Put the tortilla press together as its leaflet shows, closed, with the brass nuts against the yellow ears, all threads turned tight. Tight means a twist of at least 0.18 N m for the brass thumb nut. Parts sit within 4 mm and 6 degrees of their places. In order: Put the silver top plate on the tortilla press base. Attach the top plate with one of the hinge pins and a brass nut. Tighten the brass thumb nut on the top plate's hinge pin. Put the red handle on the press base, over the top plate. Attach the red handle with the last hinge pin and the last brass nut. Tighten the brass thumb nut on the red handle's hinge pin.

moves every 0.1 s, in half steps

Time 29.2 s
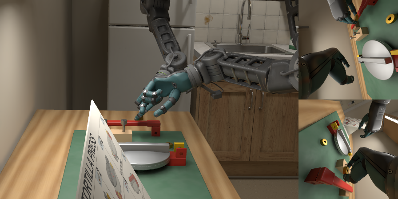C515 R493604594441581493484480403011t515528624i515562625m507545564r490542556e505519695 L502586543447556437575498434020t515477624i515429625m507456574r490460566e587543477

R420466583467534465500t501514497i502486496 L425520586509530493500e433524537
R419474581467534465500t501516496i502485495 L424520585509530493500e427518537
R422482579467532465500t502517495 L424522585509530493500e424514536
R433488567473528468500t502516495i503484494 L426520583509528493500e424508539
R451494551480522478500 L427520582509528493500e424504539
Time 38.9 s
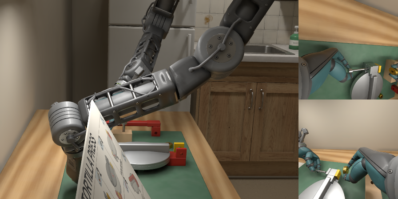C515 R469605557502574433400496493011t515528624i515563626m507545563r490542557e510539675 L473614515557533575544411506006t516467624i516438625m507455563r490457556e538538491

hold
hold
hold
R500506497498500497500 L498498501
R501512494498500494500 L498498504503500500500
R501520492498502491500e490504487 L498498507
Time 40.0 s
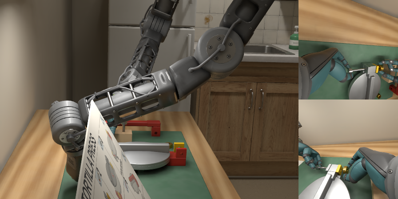C515 R469614553511571430401509494011t515528624i515563626m507545563r490542557e509542670 L473614517557533575545411505006t516467624i516438625m507455563r490457556e538538492

hold
R499502498
L500500500
hold
hold
R501498494 L500500503
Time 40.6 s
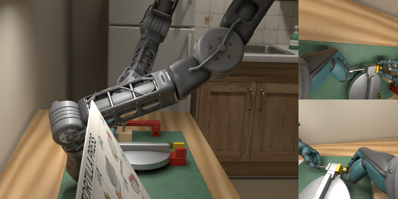C515 R469614553512571430401511494011t515528624i515563626m507545563r490542557e508542669 L473614517557533575545411505006t516467624i516438625m507455563r490457556e538538492

R501498489
R502500486 L501500504500500503500
R501500489 L501498504499500508500
R501500492 L502498503498500517500
R501500494 L501498504498500524500
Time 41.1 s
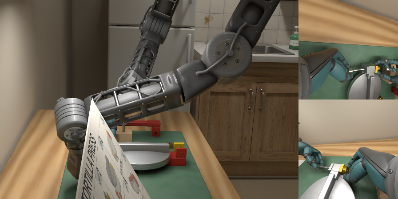C515 R470614550512571430401511494011t515528624i515563626m507545563r490542557e508543667 L473614518554538575553415506006t516467624i516438625m507455563r490457556e543541491

L501498504498500530500
L502498506497500532500
L504498505497500532500
L502496506497500532500
L502496506499500531500
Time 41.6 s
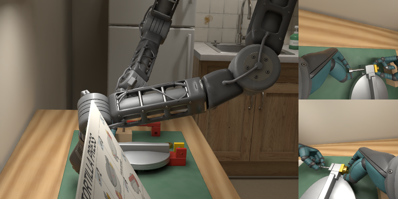C515 R470614550512571430401511494011t515528624i515563625m507545563r490542557e508543666 L473613519540554574575434507006t516467624i516438625m507455563r490457556e557546490

L503498508498500527500
R500500500 L501498507499500516500
R500500500498500501500
L498500507501500502500
hold
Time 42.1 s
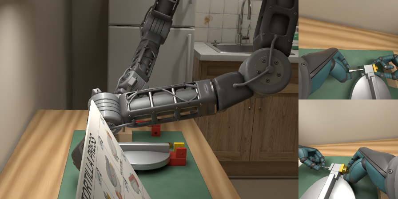C515 R470614550511570430401510494011t515528624i515563625m507545563r490542557e509543667 L473613521535559573581442508006t516467624i516438625m507455563r490457556e563548490

hold
L499500508501500504500
L500500520499500511500
L501500524499500518500
L500498523499500521500
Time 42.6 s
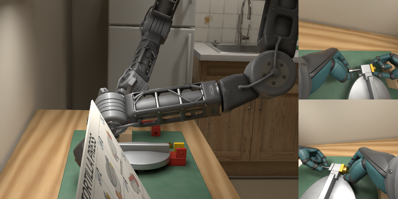C515 R470614550511570430401510494011t515528624i515563625m507545563r490542557e509543666 L472614524529562573587451508006t516467624i516438625m507455563r490457556e567549491

L501498517498498524500
L501498512498498527500
L503498508498500530500
L502498506498500530500
L503500508497500525500
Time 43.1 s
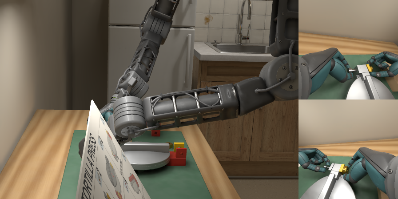C515 R470614550511570430401510494011t515528624i515563625m507545563r490542557e508543666 L472613527512569572596474509006t516467624i516438625m507455563r490457556e577551494

L502500506497500522500
L501500504
L500500500501500504500
hold
L500500500
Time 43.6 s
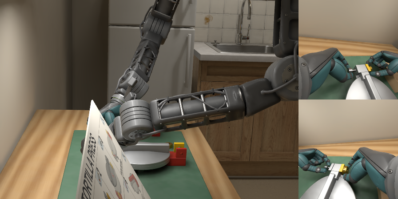C515 R470614550511570430401510494011t515528624i515563625m507545563r490542557e508543666 L472613528506570571598482509006t516467624i516438625m507455563r490457556e580551495

hold
L501500504499500506500
L501500507499500511500
L500500510498500517500
L500498510499500518500
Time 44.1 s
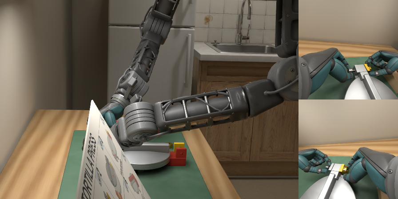C515 R470614550511570430401510494011t515528624i515563625m507545563r490542557e509543666 L472613529500571571599491509006t516467624i516438625m507455563r490457556e582552497

L502500509499500518500
L501500507498500520500
L501500507499498521500
L501500507499498521500
L501500504498500514500
